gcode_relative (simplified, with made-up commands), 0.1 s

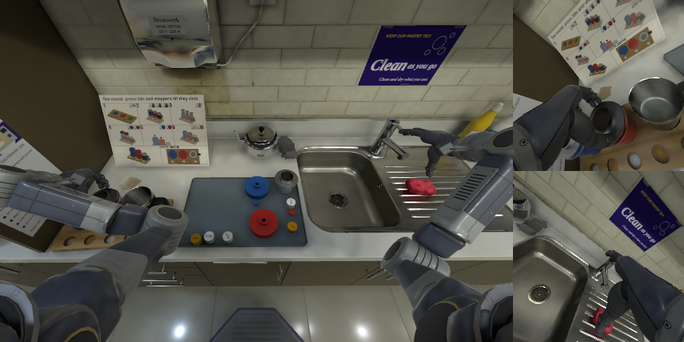R 540 -484 223, 21 0 -98, 98 1 21, 96, tips -12 -11 117, 26 138 102, 4 140 113, -16 134 108, -36 121 88. L 450 491 147, 0 0 -100, -98 -18 0, 68, tips 15 -5 125, 24 -88 125, 7 -88 125, -10 -40 64, -22 -40 58. Base. Head 0 49. Camera 112 0 651, 66 0 -75, 0 -100 0

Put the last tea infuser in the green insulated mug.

T2 G91 G1 X2.1 Y-12.2 Z6.3 A0.0 B0.1 C-0.5 S68.1
